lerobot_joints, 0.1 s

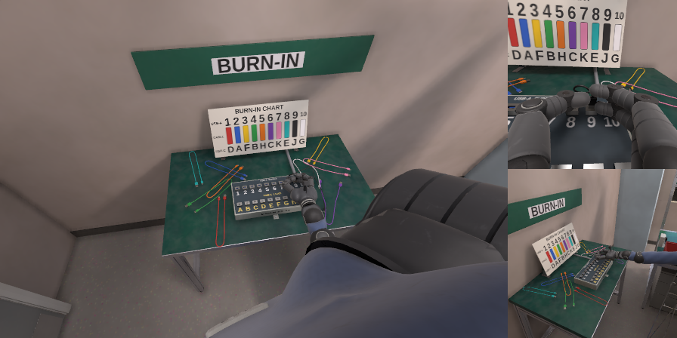R joints -28 7 19 110 10 -14 107, 549 -594 89, 84 -46 -27, -48 -88 -1, 2, tips 0 -15 159, 15 5 161, -15 15 161. Torso joints 940. Base. Head -35 50. Camera 113 -50 952, 53 -36 -77, -57 -82 0
{"j1.pos": -28.3, "j2.pos": 7.0, "j3.pos": 18.6, "j4.pos": 110.4, "j5.pos": 10.3, "j6.pos": -14.2, "j7.pos": 106.5, "grip.pos": 2, "thumb_x.pos": 0.0, "thumb_y.pos": -14.9, "thumb_z.pos": 158.5, "index_x.pos": 15.2, "index_y.pos": 4.8, "index_z.pos": 161.1, "middle_x.pos": -15.2, "middle_y.pos": 14.9, "middle_z.pos": 161.0, "t1.pos": 940.4, "forward.pos": 0.0, "left.pos": 0.0, "turn_left.pos": 0.0, "pan.pos": -34.9, "tilt.pos": 50.1}

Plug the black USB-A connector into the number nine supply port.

{"j1.pos": -28.7, "j2.pos": 7.7, "j3.pos": 18.7, "j4.pos": 110.1, "j5.pos": 9.4, "j6.pos": -13.7, "j7.pos": 107.3, "grip.pos": 0, "thumb_x.pos": 0.0, "thumb_y.pos": -6.1, "thumb_z.pos": 153.5, "index_x.pos": 15.2, "index_y.pos": -2.8, "index_z.pos": 156.3, "middle_x.pos": -15.2, "middle_y.pos": 7.1, "middle_z.pos": 157.3, "t1.pos": 940.2, "forward.pos": 0.1, "left.pos": 0.0, "turn_left.pos": 0.0, "pan.pos": -34.8, "tilt.pos": 50.0}
